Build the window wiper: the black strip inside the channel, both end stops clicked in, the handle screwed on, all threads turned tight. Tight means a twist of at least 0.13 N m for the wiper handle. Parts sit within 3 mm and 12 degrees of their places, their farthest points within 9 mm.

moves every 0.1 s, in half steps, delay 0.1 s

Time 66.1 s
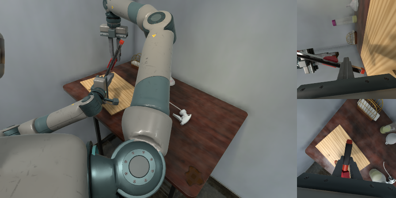C537 R463599459500600500599500488023e514539390 L458612444514500599498600501000e373643353

L440384504
L484370500
L521370494
L563388489
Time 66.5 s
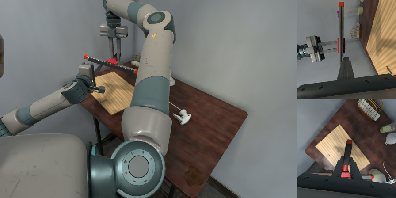C537 R463599459500600500599500488023e514539390 L446596445514500599498600501000e364633357

L595412484
L617452482e610456529
L625490481
L619534482
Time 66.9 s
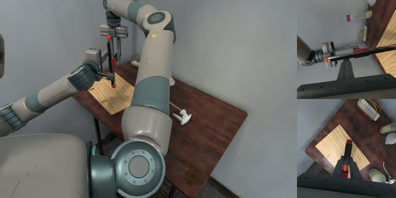C537 R464599459500600500599500488023e514539390 L459581444514500599498600500000e377623364

L603572483
L569604489
L533620492
L490624499e470570467
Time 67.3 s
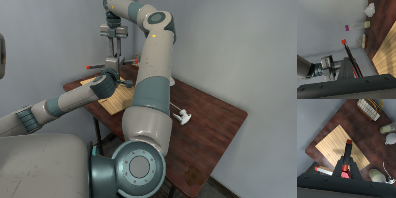C537 R464599459500600500599500488023e514539390 L476590442513500599498600501000e392626362

L450616503
L412590509
L387562512
L375516513
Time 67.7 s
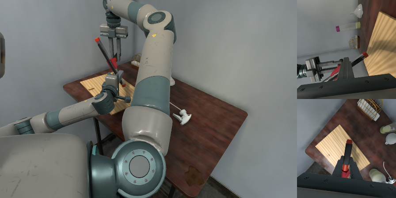C537 R463599459500600500599500488023e514539390 L471609442513499599498600501000e384637357

L373478513e385486492
L391434511e402460506
L412402509e426438520
L452378503
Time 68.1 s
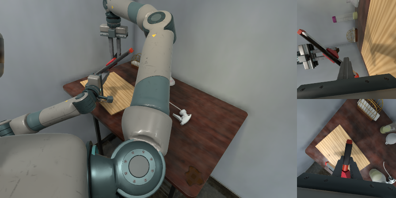C537 R463599459500600500599500488023e514539390 L452609445514500599498600501000e366637355

L490368499
L537374492
L573392488
L603424483
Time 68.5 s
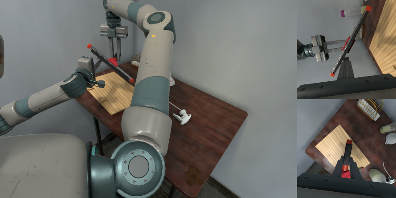C537 R463599459500600500599500488023e514539390 L448590445514500599498600501000e364625361

L621460481e613464524
L625504481e612490510
L617544482e598512498
L591582484
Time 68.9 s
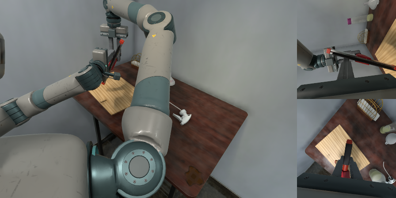C537 R464599459500600500599500488023e514539390 L466581443513500599498600500000e381618365

L561608490
L520622496
L480624500
L438610504
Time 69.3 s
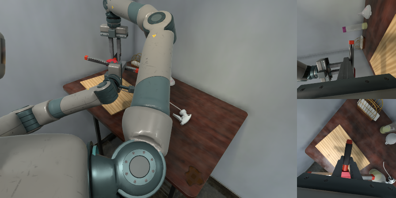C537 R464599459500600500599500489023e514539390 L478597442513500599498600501000e390626362

L406588508e403552472
L389550512e389528477
L383518512e388508484
L401490510
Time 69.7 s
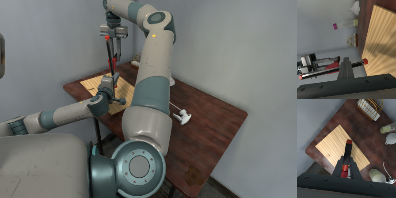C537 R463599459500600500599500488023e514539390 L466612443513499599498600501000e377635358

L420476508
L440462506
L452456505
L460452502
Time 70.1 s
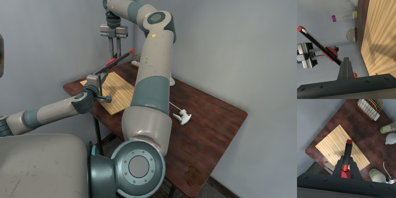C537 R463599459500600500599500488023e514539390 L451610445514500599498600501000e364634356

L468454501
L478458500
L484464500
L490472499
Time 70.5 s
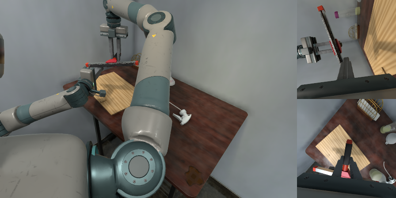C537 R463599459500600500599500488023e514539390 L446603446514500599498600500000e360630357

L494480497
L496484496
hold
hold
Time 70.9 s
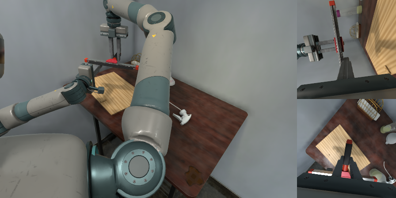C537 R463599459499600500599501488023e514539390 L445600446514500599498600500000e359628358

hold
hold
L497498492
L494502483502500500530
R502502498 L492506459
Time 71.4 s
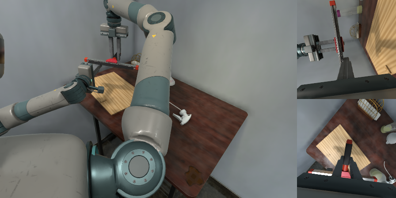C537 R463599459499600499599501488023e514539390 L445600446514500599498600500000e359628358

R502508500502502496500 L489502433e482516486
R503532508505510493500 L489496415
R499554510503518494500 L489496411502500498500
R491582511502526496500 L488502427
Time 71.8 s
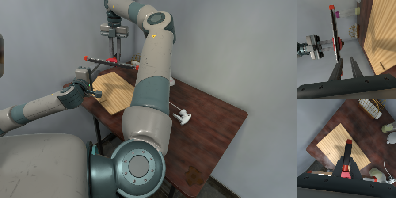C537 R463600459499600499599501488023e514540391 L444601438514500599498600500030e356630356

R487608513500532496500 L490502447
R486624516498538498500 L494502462
R486630516498538498500 L497500470
R489622513498534498500 L497498476
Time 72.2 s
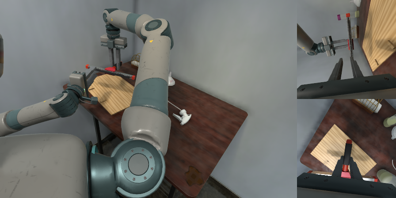C537 R462616461501600499596498472023e512547394 L442602428513500599498600500030e355633354

R491610509498526500500 L498498480
R494584505500516500500
R498562500
R500538498500504500500
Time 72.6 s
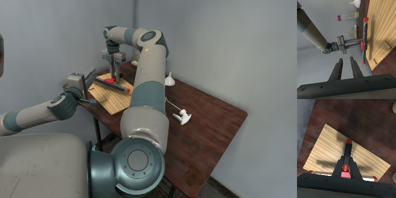C537 R460635464502600498590497456023e510557397 L442602425513500599498600500030e355634354

R500520498
R500508496
hold
hold
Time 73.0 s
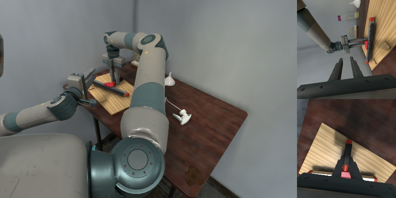C537 R460640464502600499589498455023e510559398 L442602425513500599498600500030e355634354

hold
hold
hold
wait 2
R500502496496500500521
